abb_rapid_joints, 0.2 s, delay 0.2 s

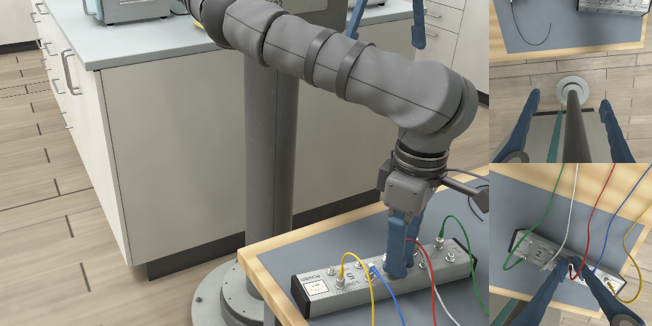R joints 88 13 -101 38 -112 98 -33, 716 -180 56, 0 0 -100, 47 -88 0, 10. L joints 113 19 -92 106 -102 109 -142, 416 2 262, 0 0 -100, -24 -97 0, 124. Camera 1103 -607 546, -77 37 -52, 43 90 -1
T_ROB_R: MoveAbsJ [88.3,12.6,-100.6,37.9,-112.4,98.5,-33.3], vmax, fine, tool0;
T_ROB_R: g_MoveTo 10.2;
T_ROB_L: MoveAbsJ [113.0,19.3,-91.8,106.5,-102.3,108.7,-142.0], vmax, fine, tool0;
T_ROB_L: g_MoveTo 124.0;

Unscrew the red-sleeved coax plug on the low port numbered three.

T_ROB_R: MoveAbsJ [88.6,12.8,-101.4,38.3,-111.6,98.1,-44.8], vmax, fine, tool0;
T_ROB_R: g_MoveTo 20.4;
